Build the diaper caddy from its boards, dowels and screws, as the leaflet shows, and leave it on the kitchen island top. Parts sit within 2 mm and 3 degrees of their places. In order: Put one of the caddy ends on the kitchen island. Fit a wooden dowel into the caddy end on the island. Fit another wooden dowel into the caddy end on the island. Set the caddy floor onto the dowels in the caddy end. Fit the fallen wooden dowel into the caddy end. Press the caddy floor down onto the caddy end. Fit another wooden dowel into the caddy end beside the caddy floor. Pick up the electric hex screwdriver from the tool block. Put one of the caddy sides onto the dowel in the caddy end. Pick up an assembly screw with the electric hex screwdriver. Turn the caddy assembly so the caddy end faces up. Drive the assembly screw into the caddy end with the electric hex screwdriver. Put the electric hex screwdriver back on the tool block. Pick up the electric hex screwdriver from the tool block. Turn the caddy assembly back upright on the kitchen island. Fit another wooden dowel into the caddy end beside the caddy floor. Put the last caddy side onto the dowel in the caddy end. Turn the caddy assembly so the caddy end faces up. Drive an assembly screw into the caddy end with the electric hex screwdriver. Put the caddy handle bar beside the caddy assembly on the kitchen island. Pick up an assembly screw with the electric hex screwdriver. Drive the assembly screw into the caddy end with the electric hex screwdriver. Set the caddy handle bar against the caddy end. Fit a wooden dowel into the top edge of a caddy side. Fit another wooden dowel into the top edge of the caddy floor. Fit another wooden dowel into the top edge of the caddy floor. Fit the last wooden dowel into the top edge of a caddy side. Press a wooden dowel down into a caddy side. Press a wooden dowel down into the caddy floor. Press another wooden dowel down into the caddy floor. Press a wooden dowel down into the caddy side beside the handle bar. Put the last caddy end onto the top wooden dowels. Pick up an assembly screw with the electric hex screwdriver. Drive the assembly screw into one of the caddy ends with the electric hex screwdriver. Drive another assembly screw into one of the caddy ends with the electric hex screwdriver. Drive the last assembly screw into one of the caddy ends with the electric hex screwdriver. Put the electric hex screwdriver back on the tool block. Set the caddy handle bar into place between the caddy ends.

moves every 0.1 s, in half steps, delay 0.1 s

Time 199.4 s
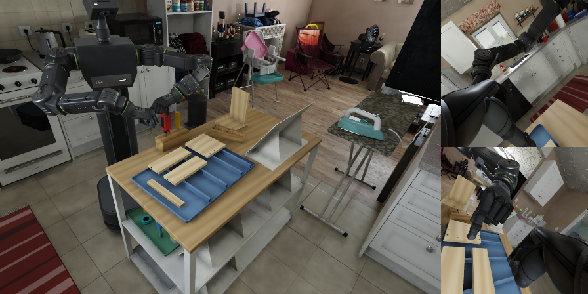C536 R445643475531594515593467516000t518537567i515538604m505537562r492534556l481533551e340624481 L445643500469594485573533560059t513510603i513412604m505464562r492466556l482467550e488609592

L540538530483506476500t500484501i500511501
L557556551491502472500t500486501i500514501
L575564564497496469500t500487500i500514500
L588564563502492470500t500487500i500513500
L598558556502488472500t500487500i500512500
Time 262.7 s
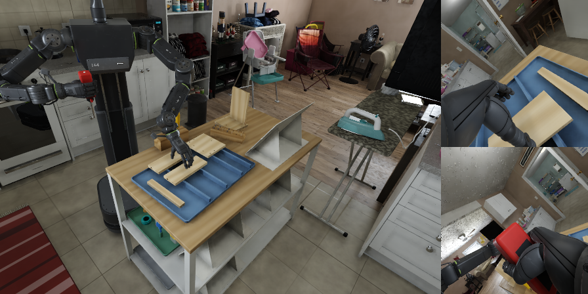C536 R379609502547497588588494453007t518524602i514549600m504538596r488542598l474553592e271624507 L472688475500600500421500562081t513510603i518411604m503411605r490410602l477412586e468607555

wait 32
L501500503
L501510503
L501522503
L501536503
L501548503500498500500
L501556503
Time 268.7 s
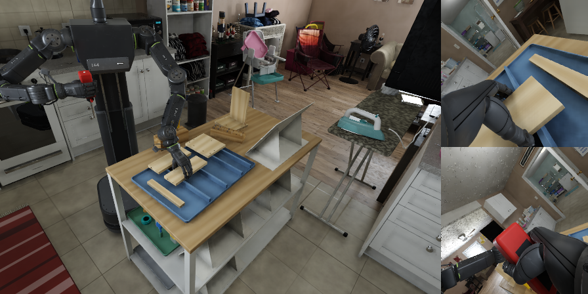C536 R379609503547497588588494453007t518524602i514549600m504538596r488542598l474553592e271624507 L473705475500600500421500561074t514502605i517416605m503415606r489415602l477421590e459619552

L501488503t502447487
L501476503e511482498
L501460503
L501442503
L501426503
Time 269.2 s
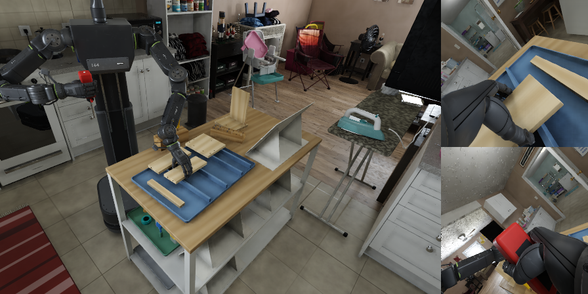C536 R379609502547497588588494453007t518524602i514549600m504538596r488542598l474553592e271624507 L473701475500600500421500561074t515502605i518416605m503416605r490416602l477422590e463615553

L501418503
L499418504
L499436504t500447487
L499462502500500500500
L499484502
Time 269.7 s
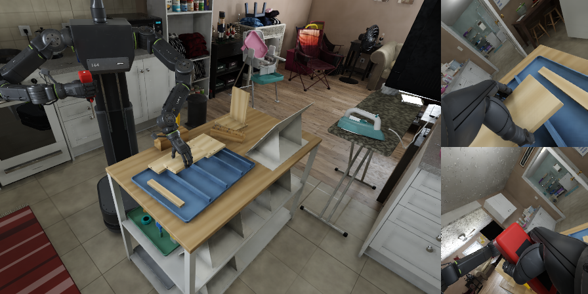C536 R379609503547497588588494453007t518524602i514549600m504538596r488542598l474553592e271624507 L473686475500600500421500561074t514502605i518416605m503416605r490416602l477422590e469607556

hold
hold
hold
hold
hold
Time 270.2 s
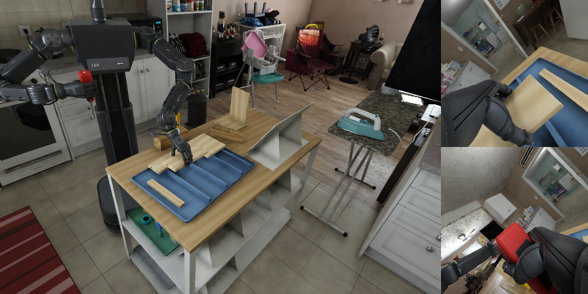C536 R379609502547497588588494453007t518524602i514549600m504538596r488542598l474553592e271624507 L473685475500600500421500561074t513502604i518416605m504416605r490416602l477422590e469607556

hold
hold
hold
L501474513493504510500e523478523
L503448527482508522500
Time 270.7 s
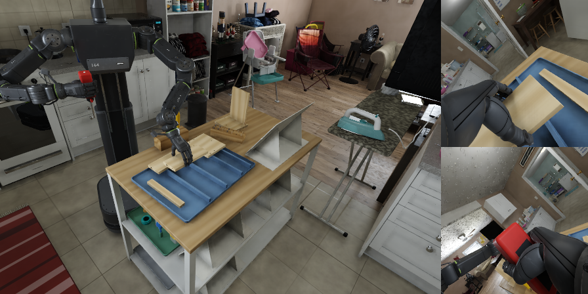C536 R379609502547497588588494453007t518524602i514549600m504538596r488542598l474553592e271624507 L473685475500600500421500561074t513502604i518416605m504416605r490416602l477422590e470606557

L508414542471512538500
L507390553461516549500
L508376559457518555500e569450640
R499498504 L507372561456518557500e554448637
L507370561455520559500
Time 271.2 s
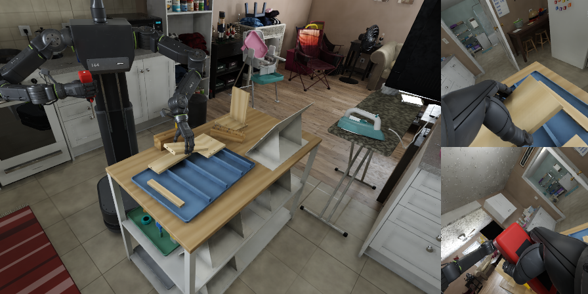C536 R379609503547497588588494453007t518524602i514549600m504538596r488542598l474553592e271624507 L473666483469593478429493570074t512502604i518416605m504416605r490415602l477422591e485596582

L505372559455520559500
L506372555453518560500
L507372553452518559500t504447488m499516500r501511501
L507372553452516559500
L506372555452518559500
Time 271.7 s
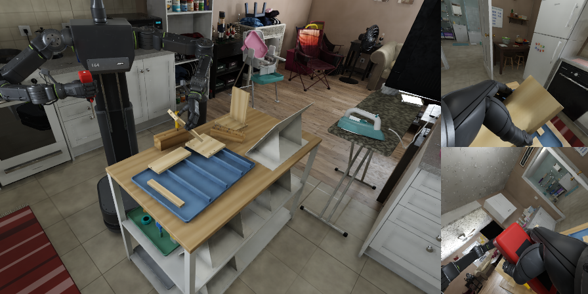C536 R379609503547497588588494453007t518524602i514549600m504538596r488542598l474553592e271624507 L473639494431561460443490582074t512502604i518416605m503416605r490415602l477422591e488593606

L504370554452518559500e486542563
L504374551451518556500e484546547
L504394544459516549500e484544533
L502420536468512536500e486544520
L501452523480508522500
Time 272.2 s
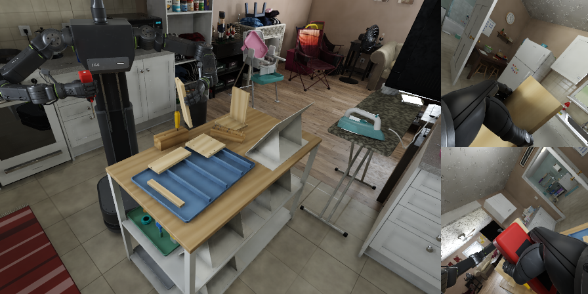C536 R379609503547497588588494453007t518524602i514549600m504538596r488542598l474553592e271624507 L473613504411516458457497590074t513502604i518416605m502416605r490416602l477422591e485601616

hold
L499490504497502505500
hold
hold
hold
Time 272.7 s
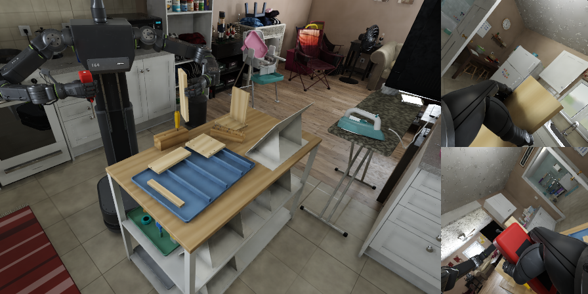C536 R379609503547497588588494453007t518524602i514549600m504538596r488542598l474553592e271624507 L474608506409507459459500591074t513502604i518416605m502416605r490416602l477422591e484603617

B499504501
B497511503
B494520505
B491528507
L506500512 B489536508
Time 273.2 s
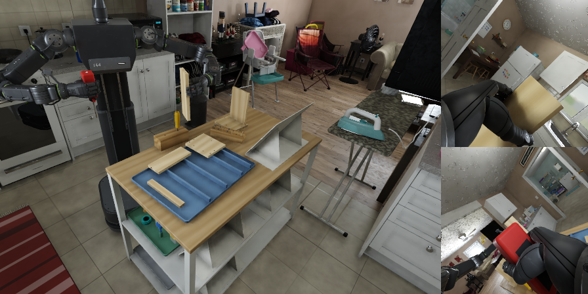C536 R383609506546497589588494454007t518524602i514549600m504538596r488542598l474553592e278624511 L478608510409507458458500591074t513502604i518416605m502416605r490416602l477422591e490603624

Lt505447488m501516500r500511502 B487543510
B485549512
B484554513
Lt503447488r501509501 B482558514
B481562515
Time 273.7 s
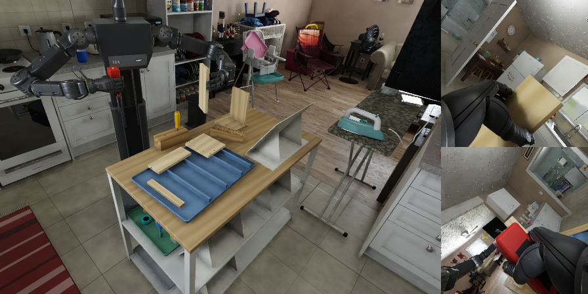C536 R405609526543497590590494457007t518524602i514549600m504538596r488542598l474553592e301624527 L500608534411507455455500589074t515502604i518416605m503416605r489417603l477422591e507603649

B480565516
B480566516
Lt500447488i499533499 B479566516
B479566516
B480564515
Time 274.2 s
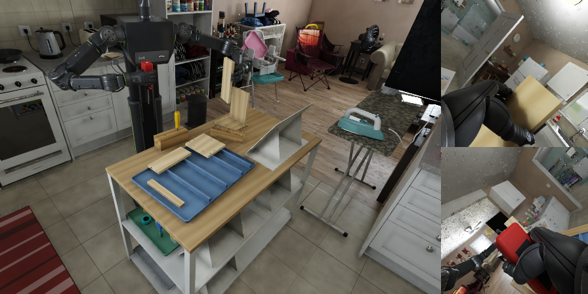C536 R435609555537497593593494463007t518524602i514549600m504538596r488542598l474553592e330624550 L528608569414506450449500586074t515502604i517416605m503416605r489416603l477422591e529603684

B482560514
B483556514
B484552513
B486546511
B488539509
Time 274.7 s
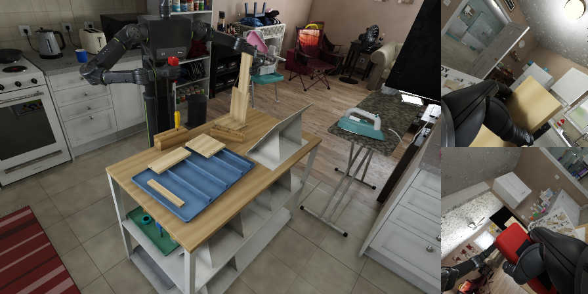C536 R459609581533497594594494467007t518524602i514549600m504538596r488542598l474553592e353624570 L551608600417506445445500584074t513502604i517416605m503416606r489416602l477422591e545603713

B490532508
B493524506
B496516504
B498507502
B499505501
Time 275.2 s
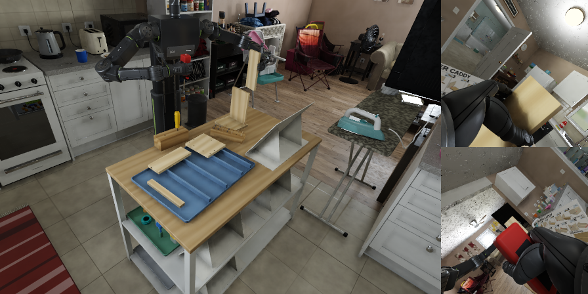C536 R469609594531497595595494469007t518524602i514549600m504538596r488542598l474553592e362624578 L561608614418506443443500582074t512502604i517416605m503416606r489416602l477422591e551603725

B499509502
B498517504
B497526506
B496534508
B495541510
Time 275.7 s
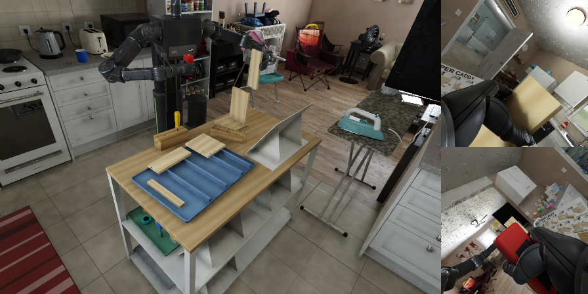C536 R475609599529497596595494471007t518524602i514549600m504538596r488542598l474553592e371624584 L567608620419507442442500582074t512502604i517416605m503416606r489416602l477422591e558603734

B494547512
B493553513
B493557514
B493561514
B492564515
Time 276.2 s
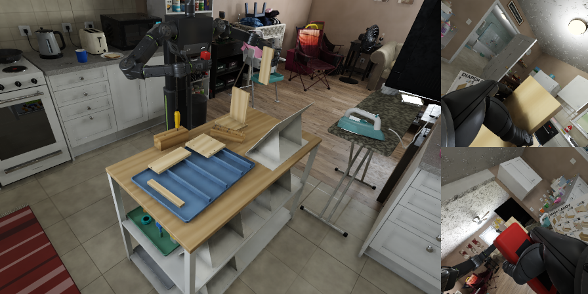C536 R497609621525497597597494475007t518524602i514549600m504538596r488542598l474553592e395624602 L588608647421507439438500579074t512502604i517416605m503416606r489416602l477422591e575603761

B492566516
B492566517
B492566516
B491564515
B492562515
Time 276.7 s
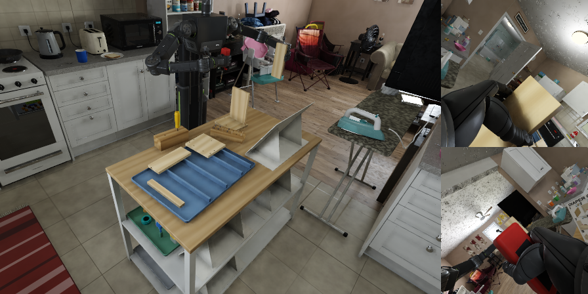C536 R525609650519497598598494481007t518524602i514549600m504538596r488542598l474553592e423624625 L615608681425506434434500575074t512502604i517416605m503416606r489416602l477422591e594603794

B493558515
Lt504447488 B494554513
B494548511
B495542510
B496535509
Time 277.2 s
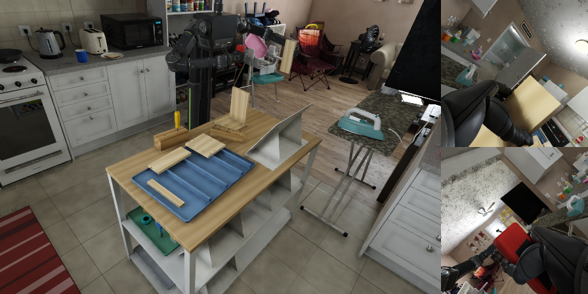C536 R547609676514497599599494485007t518524602i514549600m504538596r488542598l474553592e445624644 L634609711428506431430500572074t513502604i517416605m503416606r489416602l477422591e607603821

B497528507
B497520505
B498511503
B500504500
B501503495
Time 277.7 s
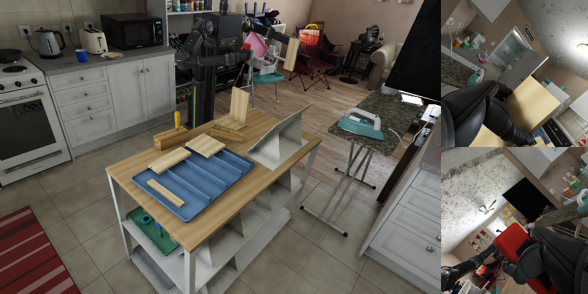C536 R555609686512497599599494487007t518524602i514549600m504538596r488542598l474553592e452624651 L642608723430506429429500570074t513502604i517416605m503416606r489416602l477422591e612603830

B501507488
B501511481
B502515475
B502519468
B503524461
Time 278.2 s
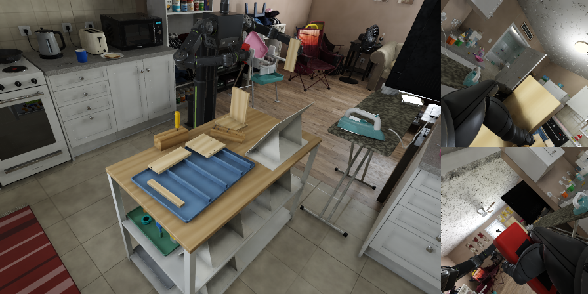C536 R553609685519497598598494481007t518524602i514549600m504538596r488542598l474553592e449624659 L642608717425506434434500575074t513502604i517416605m503416606r489416602l477422591e621603826

B504527455
B505530449
B505533443
B506537438
R499498504498500499500 B507540433
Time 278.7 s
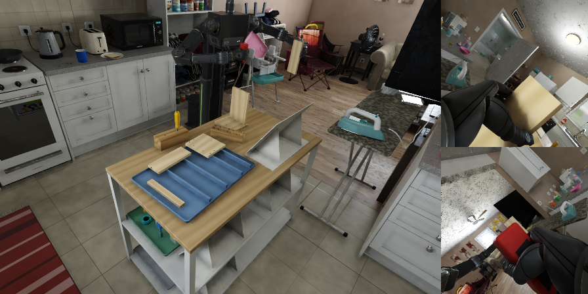C536 R551609687536497593593494464007t518524602i514549600m504538596r488542598l474553592e443624681 L644608701415506448448500586074t513502604i517416605m503416606r489416602l477422591e645603811

B507542429
B507544425
B508547421
Lt502448488i500533499m500515499 B509549418
R499498502 B509550416
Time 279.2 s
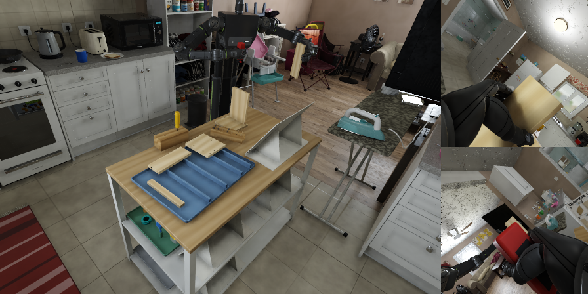C536 R549609690560497580580493440007t518524602i514549600m504538596r488542598l474553592e443624714 L642608679404506473473500596074t513502604i517416605m503416606r489416602l477422591e673603784

B509550414
B510551413
B510552412
B510552412
B510552413
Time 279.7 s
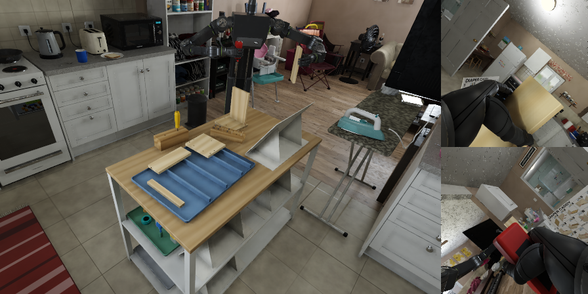C536 R547609694582497557557493418007t518524602i514549600m504538596r488542598l474553592e454624749 L632608654400506505505500600074t513502604i518417605m502416605r489416602l477422591e694603744

B509551414
B509550415
B509549417
B509547420
B508545423
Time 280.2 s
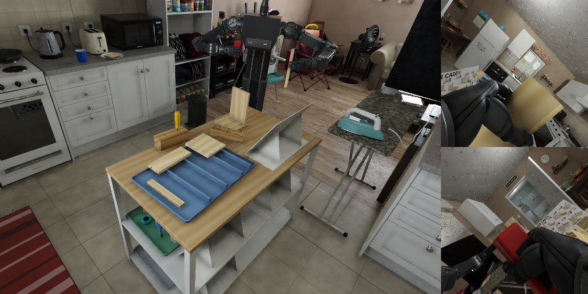C536 R546609698595497530529493405007t518524601i514549600m504538596r488542598l474553592e475624779 L616608634406506535535500594074t512502604i518417605m502416605r489416602l477422591e701603701

B507543427
B507541432
B506538436
B506535441
B505532446
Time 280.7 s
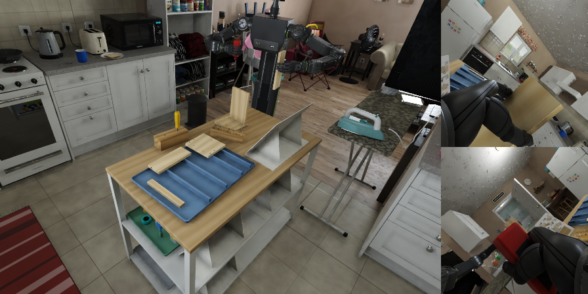C536 R547609701600498505504494400007t518524601i514549600m504538596r488542598l474553592e497624797 L598608622418506557557500582074t512502604i518417605m502416605r489416602l477422591e698603667

B504528453
B503524459
B503521465
B502517471
B502513478
